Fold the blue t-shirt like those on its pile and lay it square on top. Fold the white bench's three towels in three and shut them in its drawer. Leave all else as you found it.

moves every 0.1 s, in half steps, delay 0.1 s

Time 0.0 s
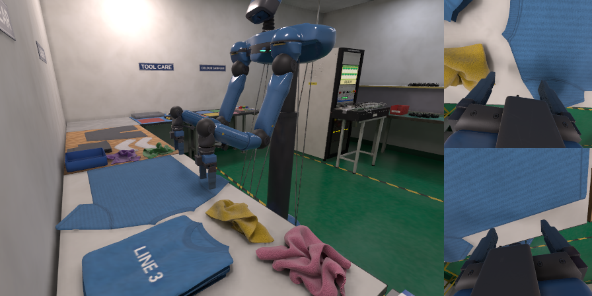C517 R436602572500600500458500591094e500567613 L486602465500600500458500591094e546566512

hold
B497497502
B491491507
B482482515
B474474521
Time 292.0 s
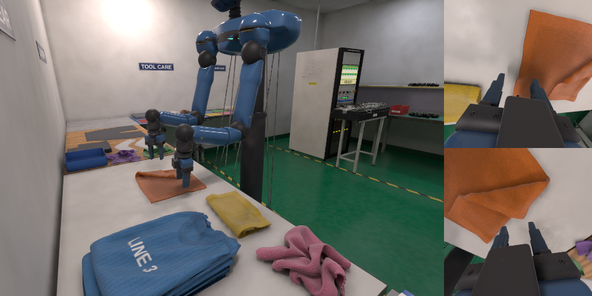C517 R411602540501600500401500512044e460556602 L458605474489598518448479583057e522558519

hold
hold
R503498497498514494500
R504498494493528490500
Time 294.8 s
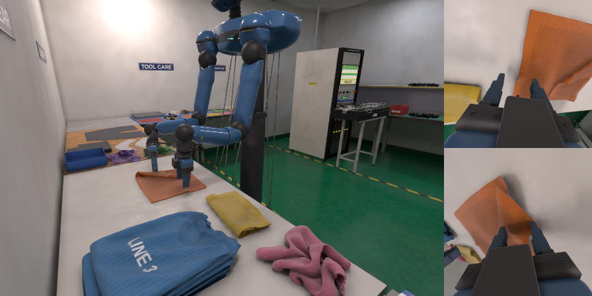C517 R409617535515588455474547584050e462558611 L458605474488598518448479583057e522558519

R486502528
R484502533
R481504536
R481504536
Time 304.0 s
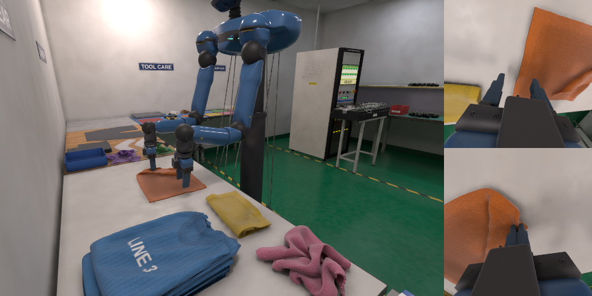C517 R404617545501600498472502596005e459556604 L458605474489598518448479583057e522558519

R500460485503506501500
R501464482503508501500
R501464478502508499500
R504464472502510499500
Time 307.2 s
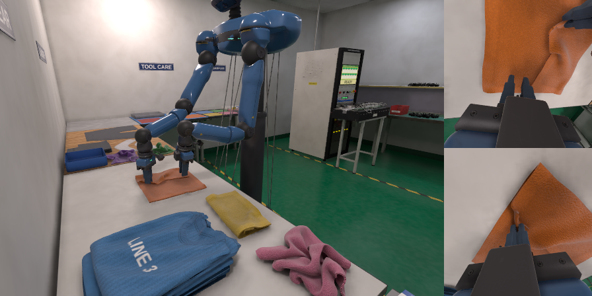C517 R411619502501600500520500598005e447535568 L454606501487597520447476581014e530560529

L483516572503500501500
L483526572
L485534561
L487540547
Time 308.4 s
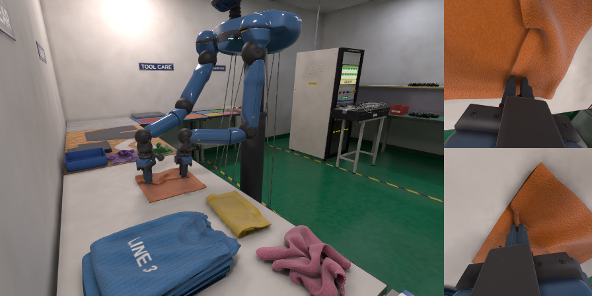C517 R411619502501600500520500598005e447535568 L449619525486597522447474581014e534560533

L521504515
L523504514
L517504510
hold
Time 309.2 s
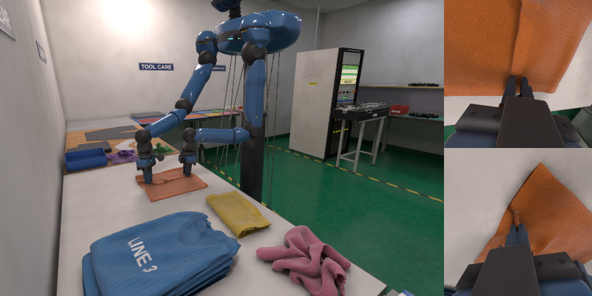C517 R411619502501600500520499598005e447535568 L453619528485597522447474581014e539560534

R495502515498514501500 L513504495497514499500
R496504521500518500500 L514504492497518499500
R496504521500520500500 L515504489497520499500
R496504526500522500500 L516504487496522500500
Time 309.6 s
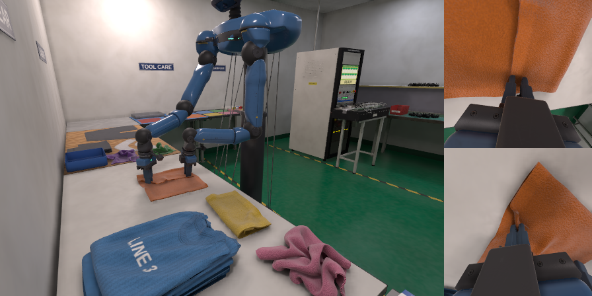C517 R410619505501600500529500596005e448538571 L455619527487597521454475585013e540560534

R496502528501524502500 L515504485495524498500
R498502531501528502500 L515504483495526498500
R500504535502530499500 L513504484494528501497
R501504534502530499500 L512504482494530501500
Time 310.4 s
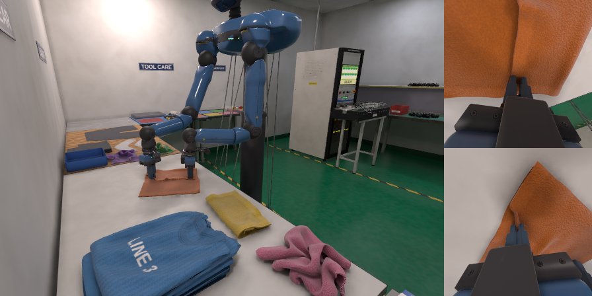C517 R411620518501600499565500576005e453548585 L459620520494598517492483598010e539560534

R510504539500534500500 L507504480494534501500
R510502539500534500500 L502504480494534501500
R513502540502534499500 L500502478494534501500
R515504539502534499500 L500502478494534501500
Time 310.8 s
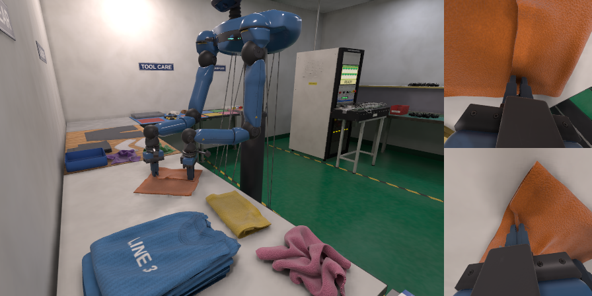C517 R413619526501600499582500557005e457552592 L460620516497599514518487598011e538560534

R516504539502534499500 L498504479494534501500
R520504537502534499500 L496504480494534501500
R521502534501534502500 L495502483494532501500
R520502533501532502500 L493502483494532501500
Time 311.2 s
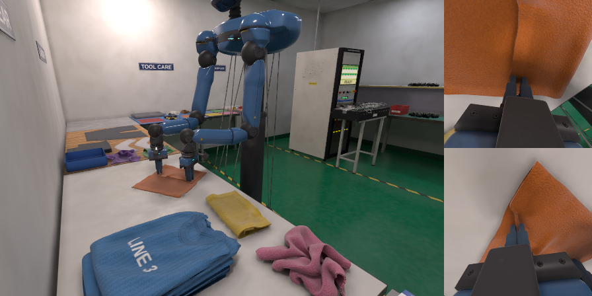C517 R416620534501600499594500534005e462556600 L460620512500600510542491590011e535560533

R522504532502532499500 L491504484494532501500
R521504530501530497500 L490504487494530501500
R522504527502528499500 L488502488494528502500
R522502526502528499500 L488502488494528502500
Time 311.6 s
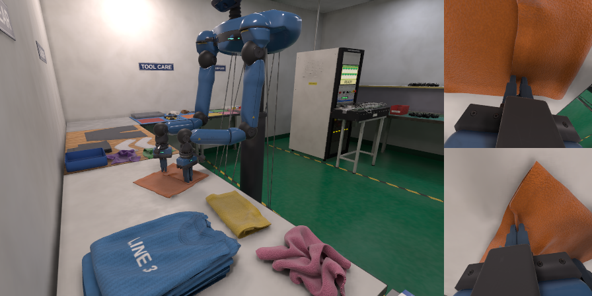C517 R421620541500600499599500511005e466558607 L458620509501600505562495578011e533560532

R523502523500526500500 L489504489496526500500
R520504522500524500500 L488504492496524500500
R519504520502522499500 L489502494496522502500
R518504516502520499500 L491504493496520502500
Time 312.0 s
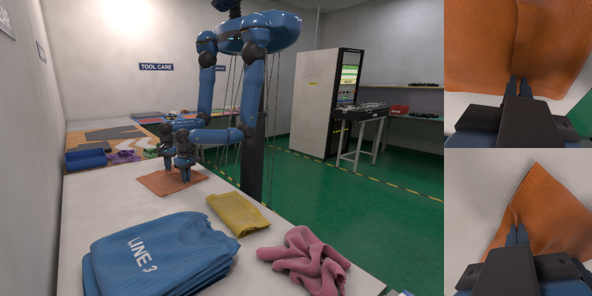C517 R425620545500600499600500492005e470559612 L456620507501600502576498565011e531560531

R516502513502516499500 L491504495496516502500
R510502509502510499500 L494502496498510501500
hold
hold
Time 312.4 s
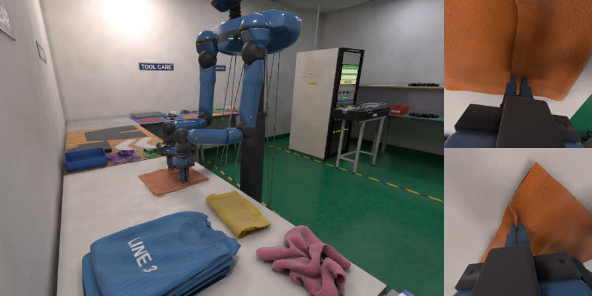C517 R428620548500600500598500480005e472560615 L454620506500600500583500555011e530560531

hold
R496494502
R494484502
R492482501
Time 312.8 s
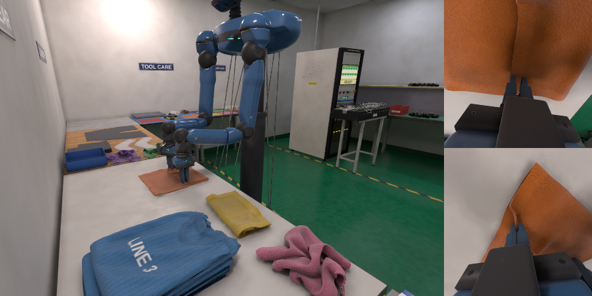C517 R428618548500600500598500480005e472560615 L454620506500600500583500555011e530560531

R492486501500500500518
R492492501
R494498501500500500540
R494500501
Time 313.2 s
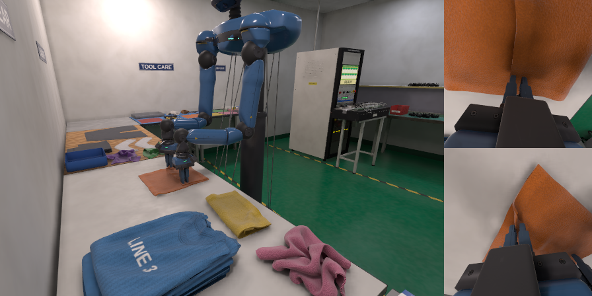C517 R426616549500600500598500480016e472560615 L454620506500600500583500555011e530560531

R492500501500500500525
R484498503500494500500
R476500506500488500503 L499502498500500500507
R467500510500486500500 L498492496
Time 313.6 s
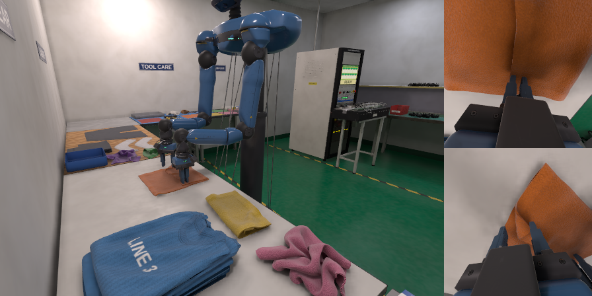C517 R424616549500600500599500483051e471560614 L454620506500600500583500555011e530560531

R460500508500484500503 L495478493500500500513
R460500504500484500500 L491462489
R464498498500484500500 L489452485500500500507
R469490489499480503500 L489454485
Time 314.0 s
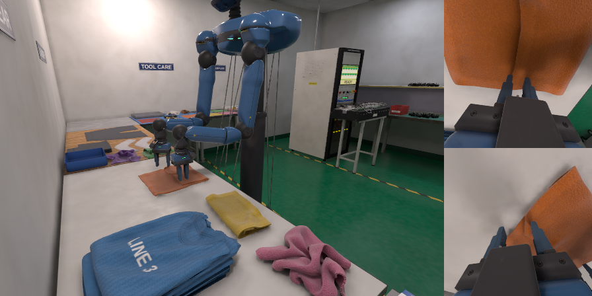C517 R415616551500600499600500495054e468559612 L452614505500600500583500555030e528560530

R474476480498474505500 L486464482500500500505
R475466478498470505500 L483478481498500501500
R476458475498470505500 L482488479498500501505
R476464475498470505500 L479492476499500503500
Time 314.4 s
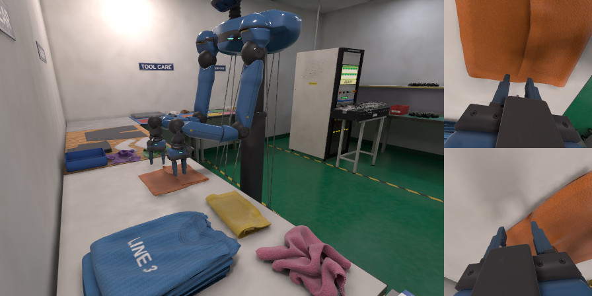C517 R409610546497600498599503516054e464558608 L449607501500600499583500555040e524559529

R476472473498470505500 L476494473497500503505
R479486476500474504500 L470494471497500503500
R481496476499478503500 L469494468497500503505
R482500473501478502500 L465494463
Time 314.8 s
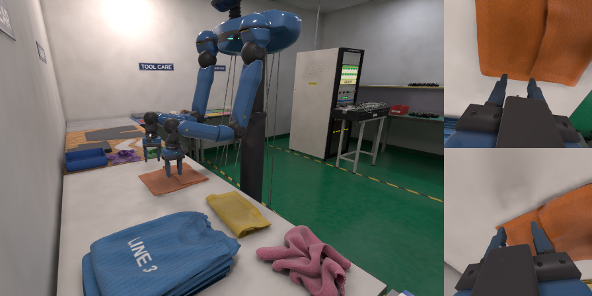C517 R404605541495600496593506536054e460556603 L443606494498600498583503555050e519558526

R482498473501478502500 L462498462497500503504
R484500472501478502500 L459498461
R486500473502480499500 L462498462499500503500
R491498484500488500500 L477498477
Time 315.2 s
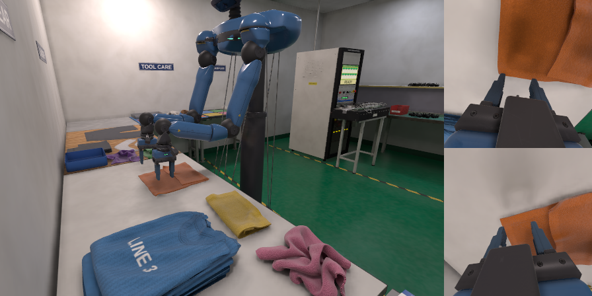C517 R400605535494600496585507552054e456554598 L434605486496600497583506555054e510555521

L492500492
L500498500
R503498501500500500500 L501498502498500501500
L501498502
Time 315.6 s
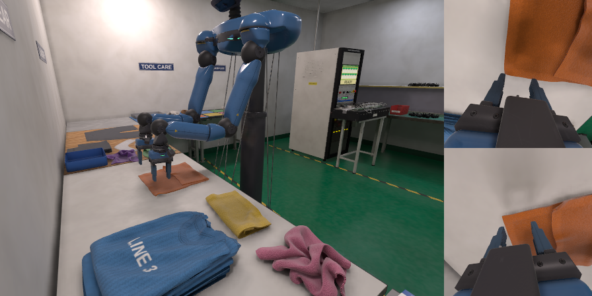C517 R400605533495600496583507555054e455553596 L432605484495600496583506555054e507554519

hold
hold
R495516493502498499500 L496516500502498499500
R492532486503498497500 L492532497503498497500
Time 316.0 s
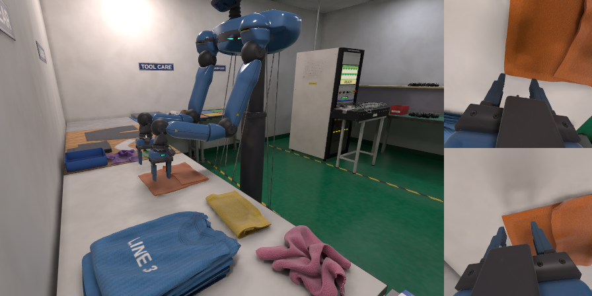C517 R399606533495600496583507555054e455553596 L432606484495600496583506555054e508554520

R491536484504498494500 L491536495505498496500
R492534486505496496500 L492534497505496496500
R496530491503496497500 L495530498503496497500
R498528496503496497500 L497528499503498497500
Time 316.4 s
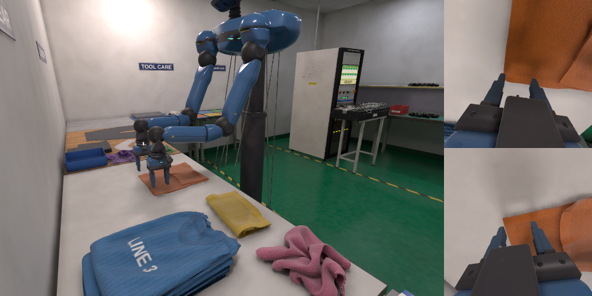C517 R398614530498600499582502557054e451550592 L430614483499600499582502557054e504553518

R499526498 L500526500
R500524500 L500524500
R501524502 L500524500
R500522500 L500520500
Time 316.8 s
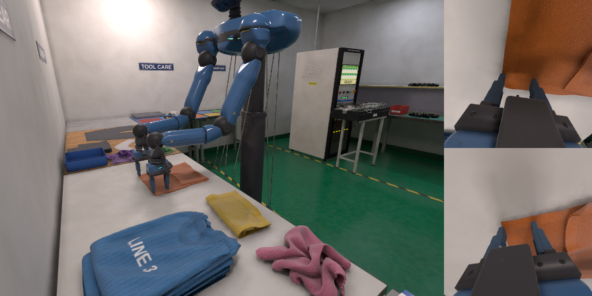C517 R397620530500600500581500558054e449549590 L430620483500600500582500558054e502552517

L501512502
hold
R500506500500500500490 L500506500500500500492
R500506500499500498490
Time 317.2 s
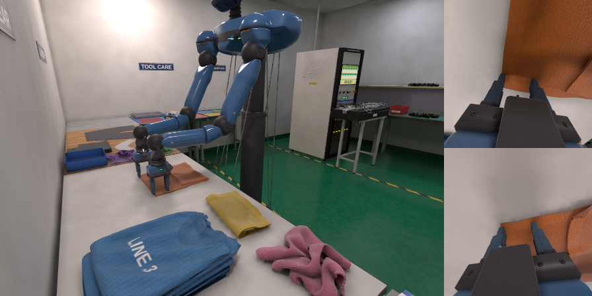C517 R397621530499600500581500558054e449548589 L430621483500600500582500558054e502551517

R500506500499500498490 L501506502500500500492
hold
R500506500500500500503
hold
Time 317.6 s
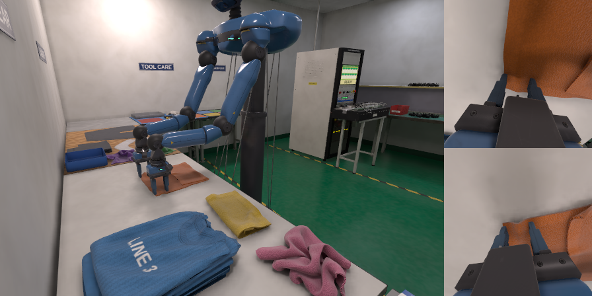C517 R397621530500600500581500558046e448548589 L430621483500600500582500558046e502551517

R503506503502500499490 L502506499500500500493
R506506504502500499490 L505506502
R507506506500500500490 L506506504500500500490
R507506506 L509506505500500500490
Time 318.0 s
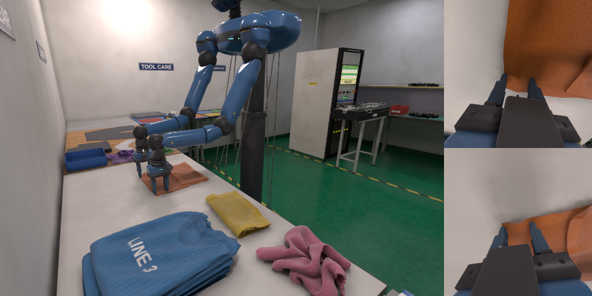C517 R398621530500600500581500558047e449548589 L430621483500600500582501558043e502552517

R509506507 L509506505500500500490
R509506507 L509506505
R509506507502500499490 L507506506500500500492
R507506506502500499490 L507506506
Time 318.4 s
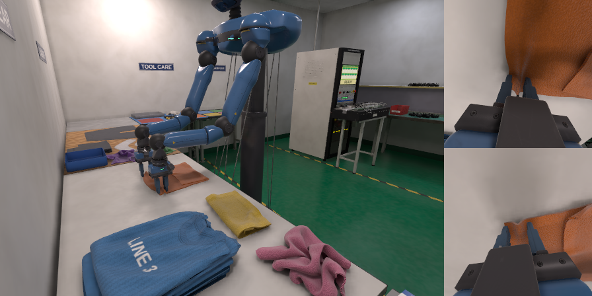C517 R399621531500600500581500558037e450550591 L432621484499600500582501558020e504552518

R507506506500500500490 L509506505502500499494
R509506507500500500490 L509506507
R509506507502500499490 L509506507500500500493
R508506508502500499490 L509506507499500498494
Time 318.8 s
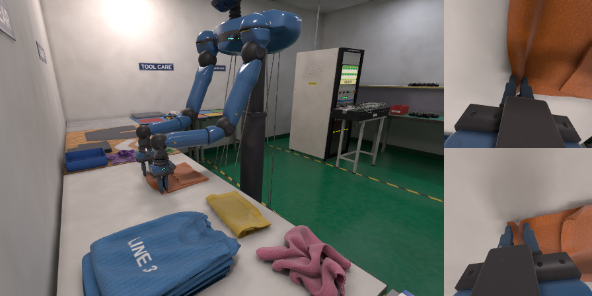C517 R401621532500600500581500558019e451551592 L433621485499600500582501558007e505553518

R507506506500500500491 L509506505
R509506507500500500492 L509506507
R509506507 L509506507
hold
